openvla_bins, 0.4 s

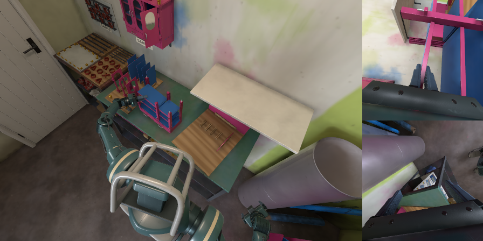R 402 505 954, 21 17 96, -79 61 6, 110. L -263 -174 1262, 95 -24 18, -6 43 90, 10. Base. Camera 1234, 3 -51 -86

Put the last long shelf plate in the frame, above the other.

128 128 128 128 128 128 255 128 132 135 119 137 122 0 128 128 128
